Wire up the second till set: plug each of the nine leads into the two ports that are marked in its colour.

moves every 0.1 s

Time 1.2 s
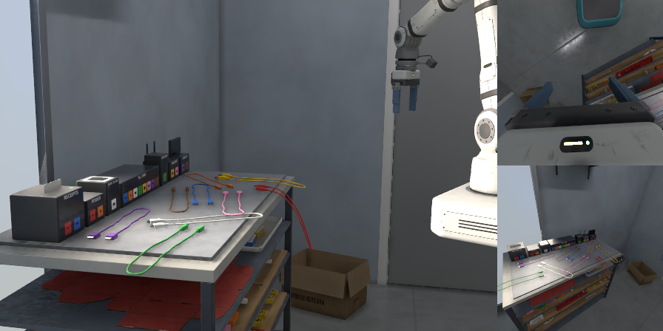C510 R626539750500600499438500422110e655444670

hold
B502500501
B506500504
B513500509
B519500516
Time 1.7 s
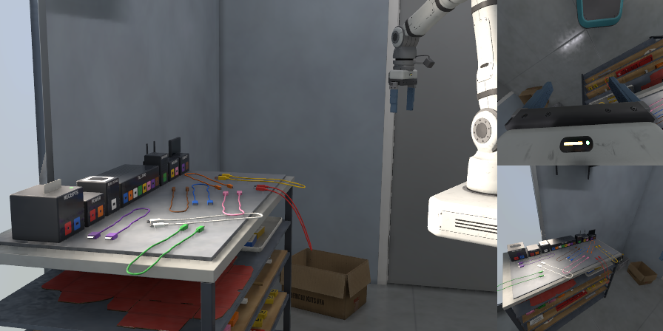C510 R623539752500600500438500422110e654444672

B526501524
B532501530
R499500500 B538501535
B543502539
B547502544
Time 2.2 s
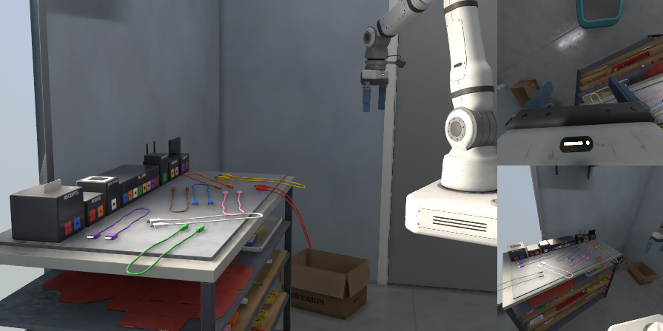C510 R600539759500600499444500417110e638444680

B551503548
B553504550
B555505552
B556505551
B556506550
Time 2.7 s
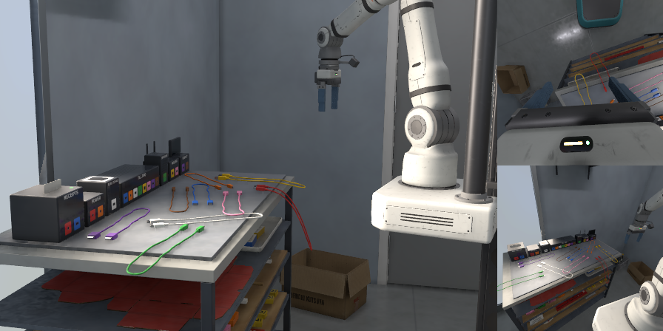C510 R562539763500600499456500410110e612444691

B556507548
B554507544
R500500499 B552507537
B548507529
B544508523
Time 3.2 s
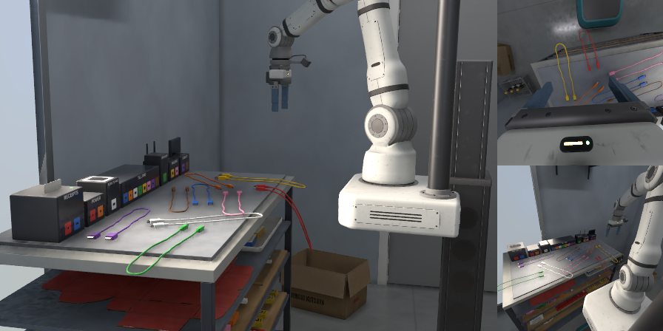C510 R523539761501600500470500404110e583444698

B538508519
B533508515
R501500501 B528509511
B522509506
B515510501
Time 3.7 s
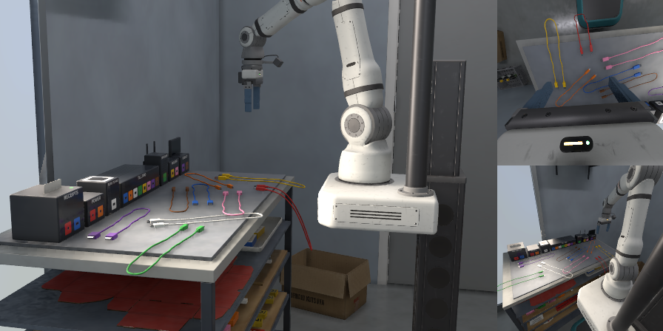C510 R503540760501600500477500403110e565444700

B508510496
hold
hold
hold
hold
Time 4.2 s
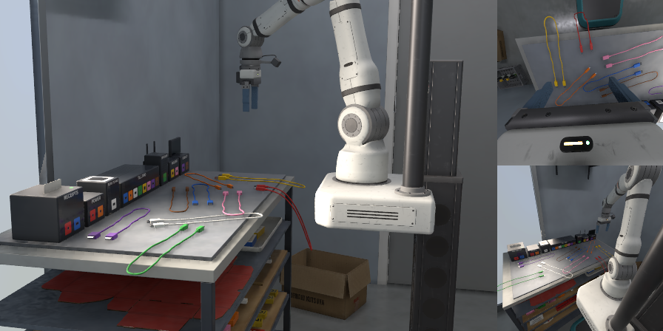C510 R502539760501600500477500403110e563444701

R496503499500503501460 B500500500
R490509497501507502460
R480517493502513503460
R472524490502518505460
R464531488503524507460
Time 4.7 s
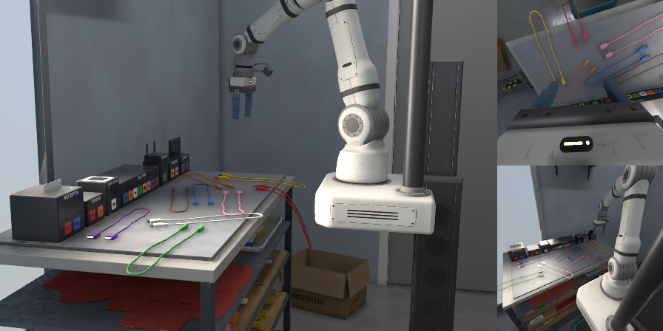C510 R493547757496600502458500409085e560445702

R460535488504527507460
R458536487504528507460
R457536486505529507460
R458537486506529507460
R458537486507529506500
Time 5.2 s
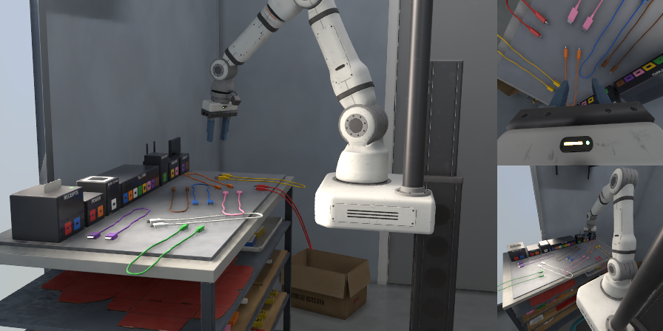C510 R473565751489598516420501440040e545450705

R458536486507528506500
R458536486507528505500
R460538487507527504500
R464539488507525503500
R475537492505518502500
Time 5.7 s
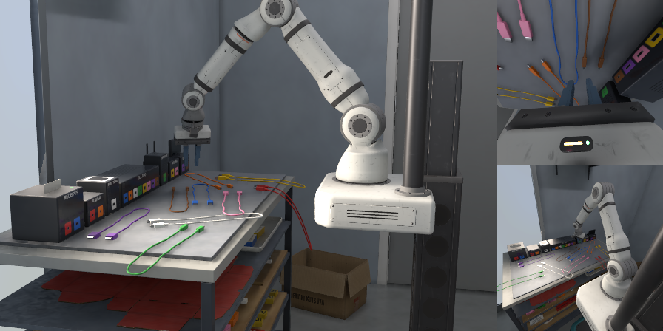C510 R453584745495595532402501482023e522463705

R487531496503510501500
R496521499501504501500
R499512500
R500505500
R500503500
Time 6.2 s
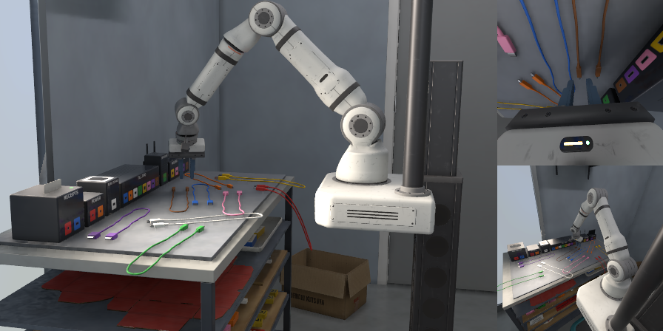C510 R451593744496594534401500487023e514469705

hold
hold
hold
R501505499496501499497
R500512499493502499500
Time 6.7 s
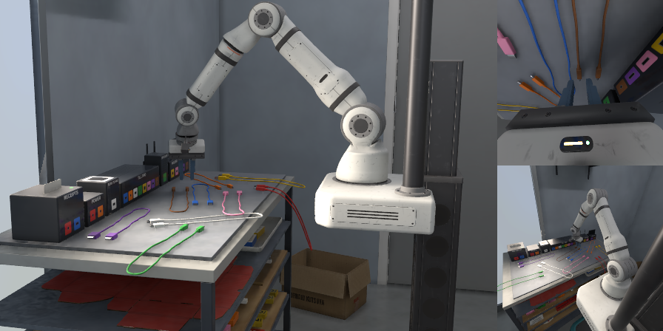C510 R451594744497595531401501488020e514470706

R500521500490503499500
R500526499490503499500
R500524499
R500517500
R500508500
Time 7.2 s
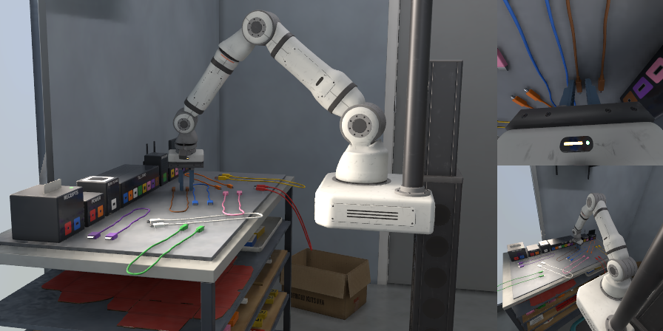C510 R451602743498598521400500491020e510475710

R501502500
hold
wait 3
R500500500
R500501500500500500480
hold
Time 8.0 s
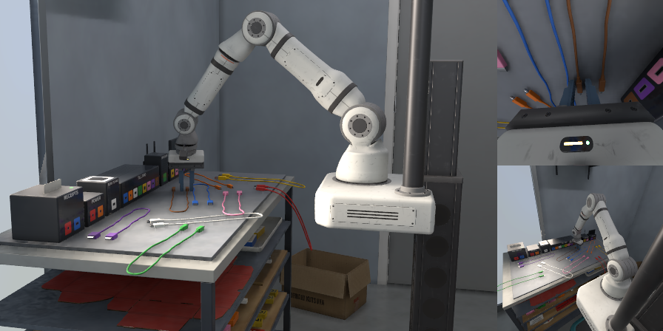C510 R451603743499598521400501491015e509476710

hold
hold
hold
hold
R499495500
R499487500
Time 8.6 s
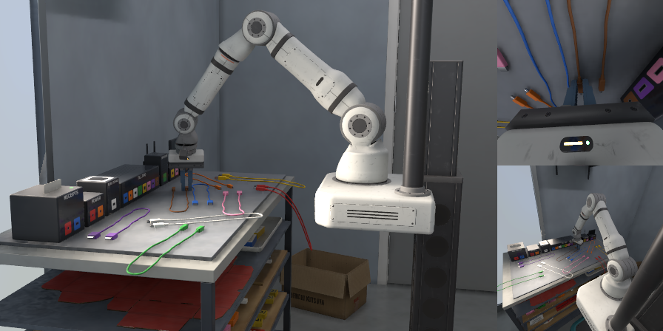C510 R451602743499598521400501491010e510475710

R500472502
R502461506500497500500
R505463522500490500500
R508473539500482500500
R509487553500476500500
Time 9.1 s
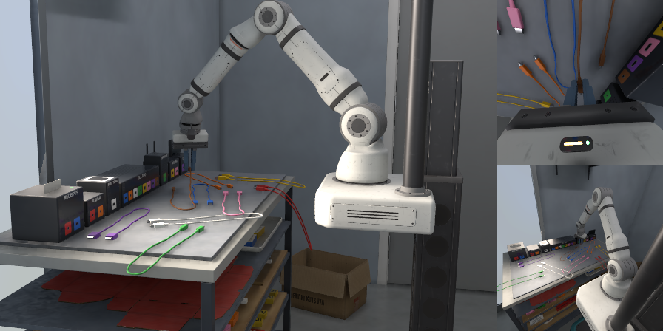C510 R453587754495598520403500474010e518468712

R510494558501474500500
R510499559501473500500
R510500559501473500500
R511500559501473500500
R511500558501473500500
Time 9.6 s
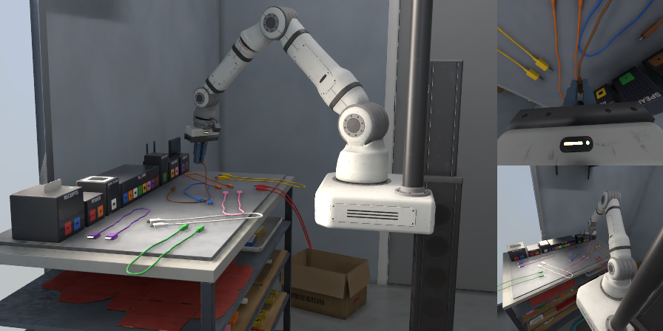C510 R458587783486598516425500434010e524471727

R511499558501472500500
R510500558501472500500
R510500559501472500500
R509502558501473500500
R501509554501476500500
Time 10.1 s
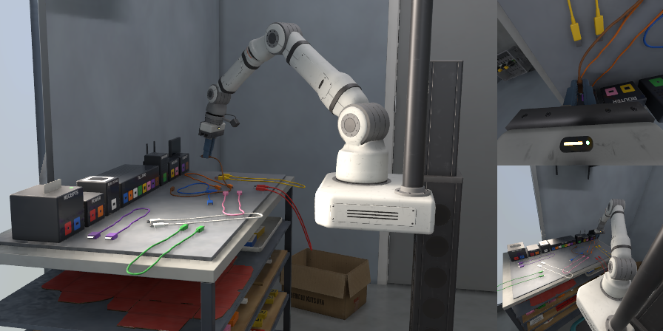C510 R463587812480598508463500407010e527482745

R492518547501479501500
R484523531501487500500
R483523517501494500500
R485516505
R491510501
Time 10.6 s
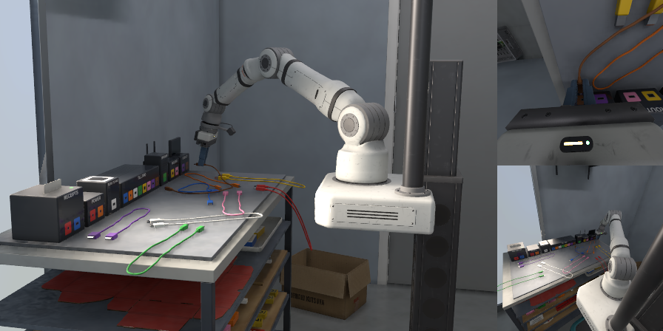C510 R456597824479598505478501402010e523500755

R496504501
R498502501
hold
hold
hold
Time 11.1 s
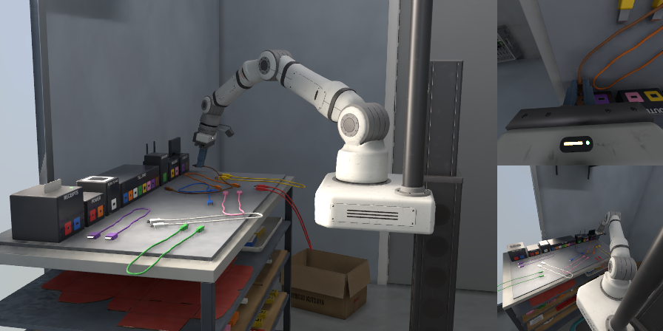C510 R455598824479598505478501402010e522502756

R496500500
R492501501
R489501501
R489501502
R489500502
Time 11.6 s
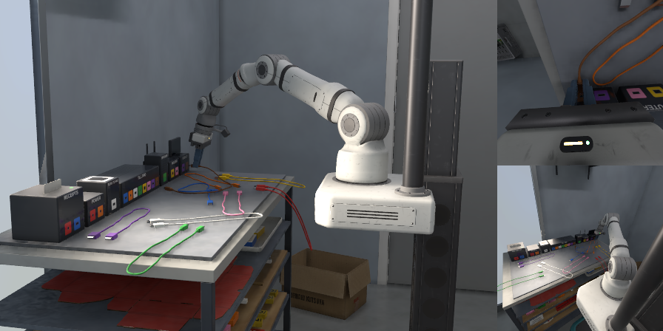C510 R451598825479598505478501402010e520506756

R490500502
R489500502500500501500
R489499502500500502500
R487500503501500503500
R486500503501500504500
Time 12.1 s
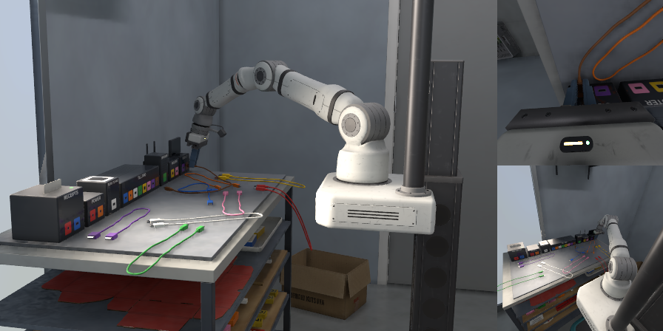C510 R448598826478597505478500402010e518511756

hold
hold
R493500501501500502500
R496500501501500501500
R499500500
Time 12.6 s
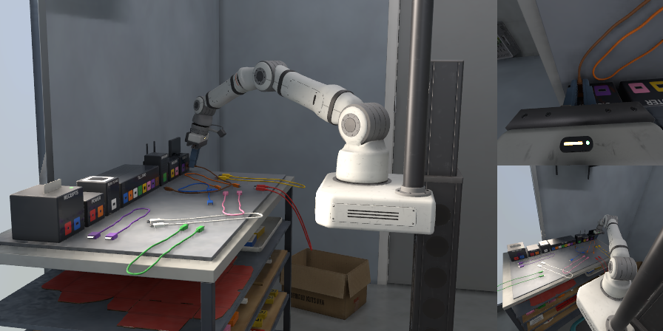C510 R448598826478597505478500402010e518511756

R501500500500500500500
R502499499
R503499499
hold
hold
R502499500
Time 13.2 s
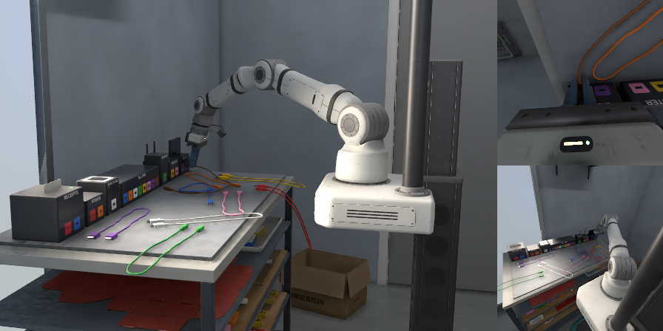C510 R448598826478597505478500402010e518510756

R501499500500500499510
R500499500500500499507
hold
R500500500
hold
hold
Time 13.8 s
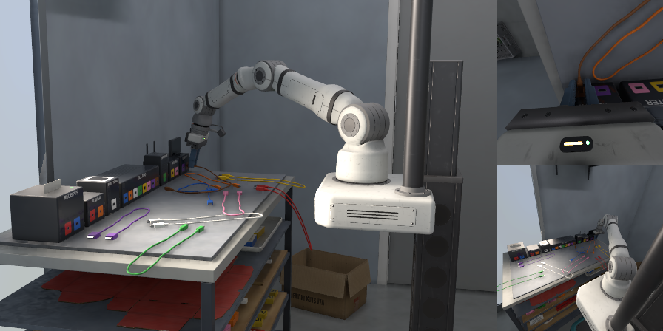C510 R448598826479598505478500402017e518510756

hold
R501493500
R502485499
R504471499
R506462497500501500500
R505455489500503501500
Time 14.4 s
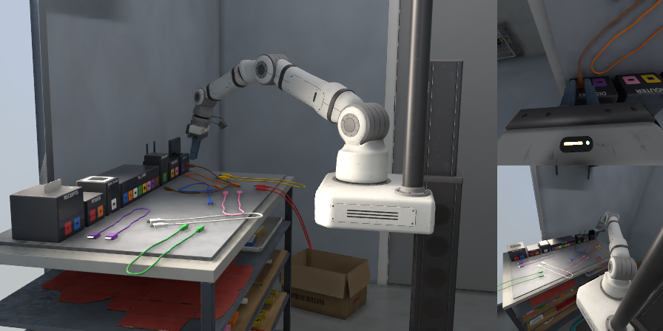C510 R449588825479598505478500403017e520504755

R502458476500505501506
R496474460500509502500
R492493449500512502500
R489505443501514502500
R489506442501514502500
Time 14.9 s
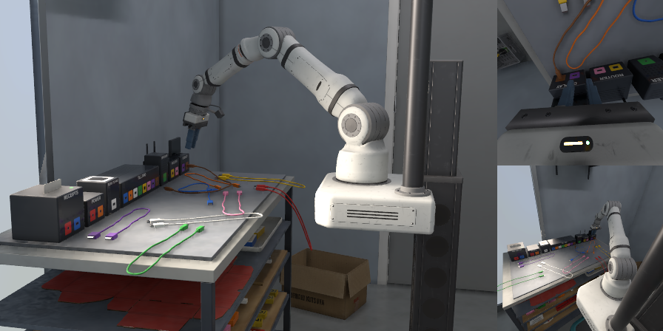C510 R447578806477597510462500407023e522483741

R489505442501514503500
R490505443501514503500
R489505443501514502500
R489506442501513502500
R489506442501513502500
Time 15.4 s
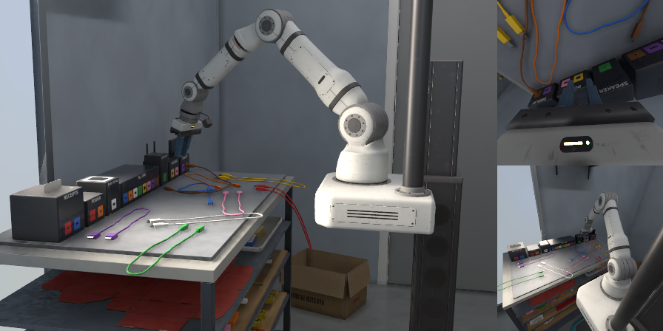C510 R441581777476595518441501419023e520472724

R489506442501514502500
R489507443501514502500
R489509446501514502500
R493517459500510502500
R496523474500507501500
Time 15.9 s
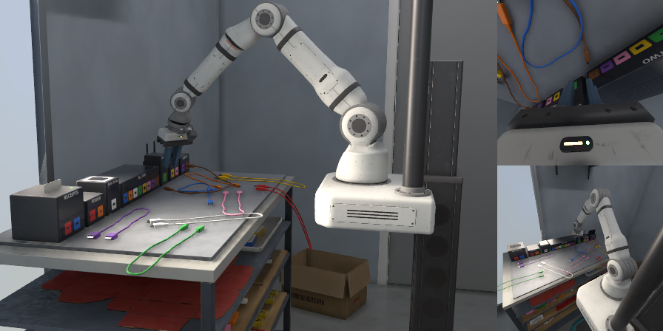C510 R436586750478594526425500434023e515470710

R498522489
R499514496
R500507500
R501503501
R500501501
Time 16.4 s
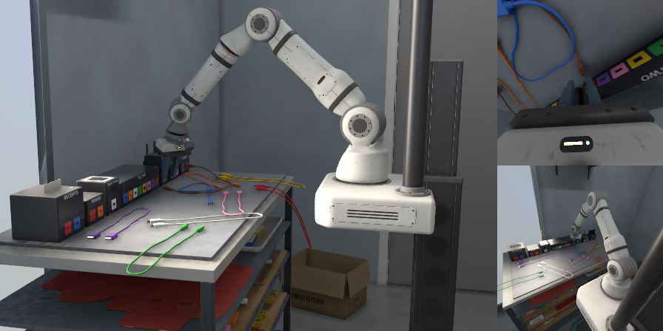C510 R436593747478594526423500436023e512473709

hold
hold
R501502497500496500500
R502507495500492500500
R502517493500491500500
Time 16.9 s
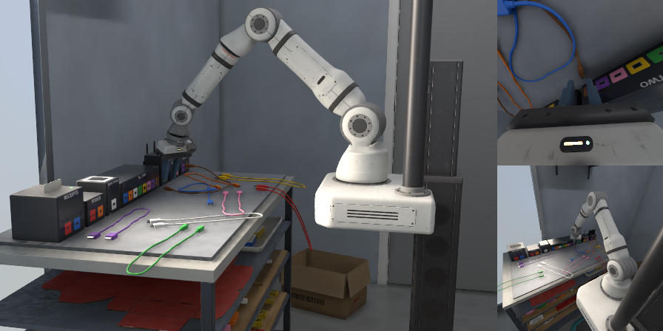C510 R436595746477594525427500431023e512473709

R502525495500493500500
R501524496500495500500
R501517499
hold
R500503500
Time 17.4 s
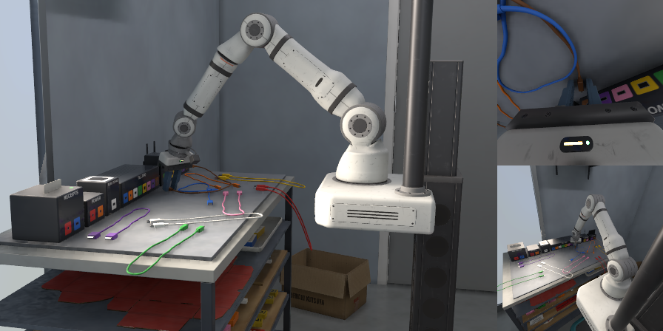C510 R437603745475594524431500427023e508477711

hold
R500502500500500500477
hold
hold
hold
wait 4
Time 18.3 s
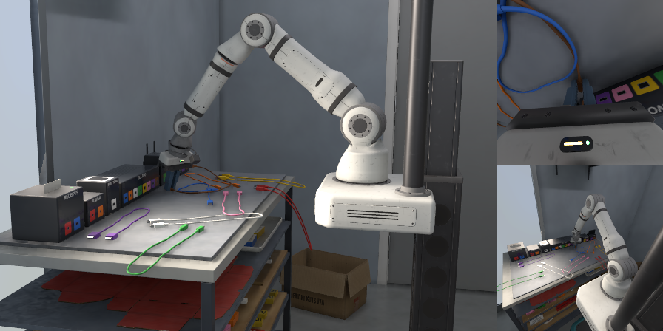C510 R437603745475594524431500427010e508477710

R499495500
R499486500
R501469500500499500500
R504459500500496500500
R511463501500486500500
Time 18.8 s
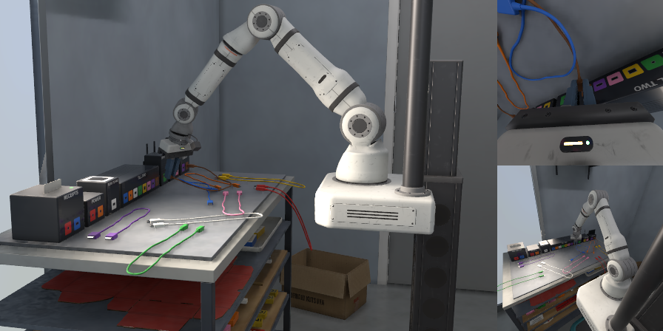C510 R437591745474594523434500425010e513471709

R518477501500476500500
R518493503501471501500
R512506504501471501500
R504516505501474500500
R493523505500483500500
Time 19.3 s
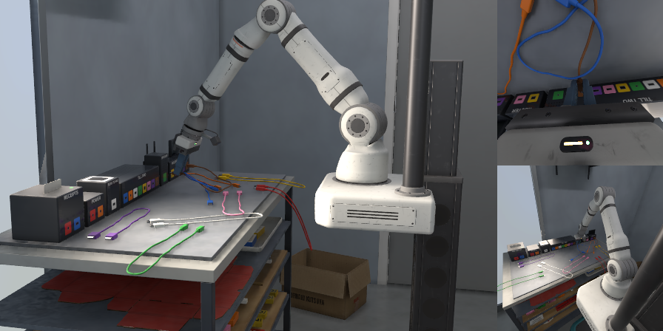C510 R443591746466594509474500403010e520467713

R485523505500492500500
R485518503500497500500
R491511501
R497504500
R498501500
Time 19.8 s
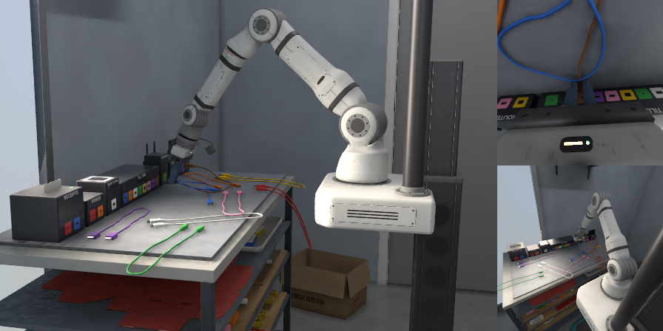C510 R438598748466594508478500402010e514473716

hold
hold
hold
R496500501
R492500502
R489500502
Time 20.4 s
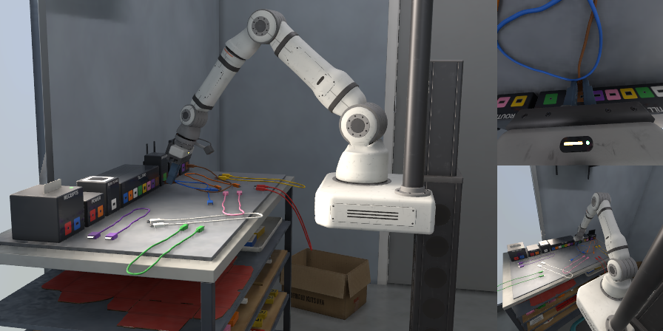C510 R436598748466594508478500402010e513474716

R489500502
R489499502
R489500503
R489500503501500501500
R489500503501500502500
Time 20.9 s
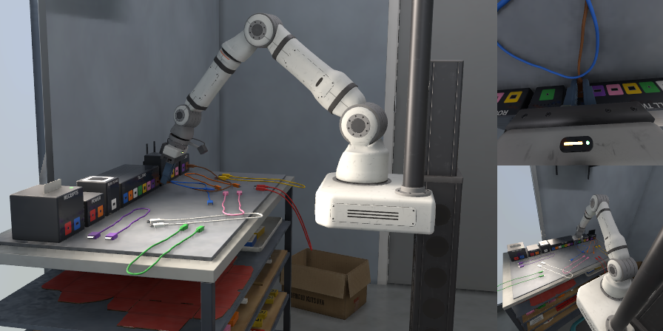C510 R431598749466594508478500402010e511477717

R487501503501500503500
R487501503
hold
R489501502
hold
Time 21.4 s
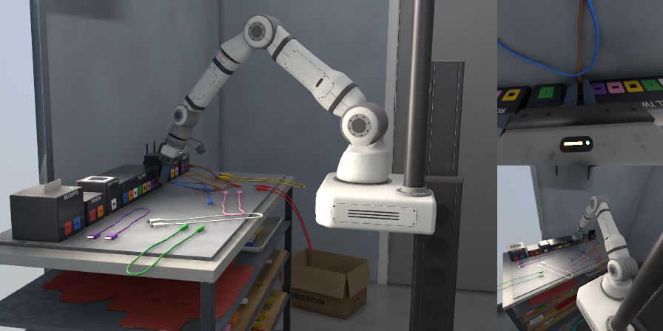C510 R430598749466594508478500402010e510478717

hold
R492501501
R496500501500500502500
R499500500500500501500
R501500500500500500500
R502500499
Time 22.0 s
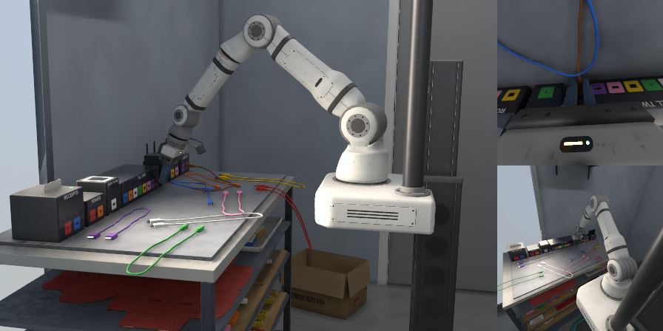C510 R430598749465593508478500402010e511477717

R503500499
hold
hold
R502500499
R500500500500500499510
R500500500500500499507
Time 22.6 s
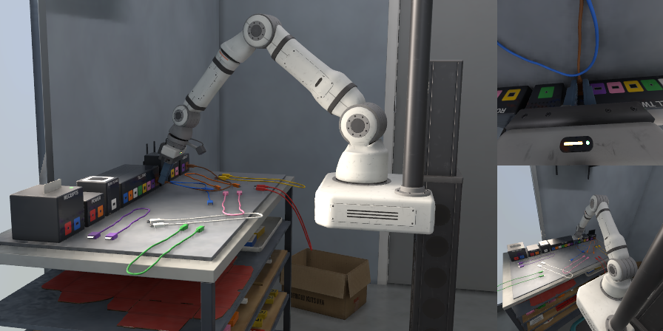C510 R430598749465593508478500402013e511477717

hold
hold
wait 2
R501494500
R502486499
R504471499
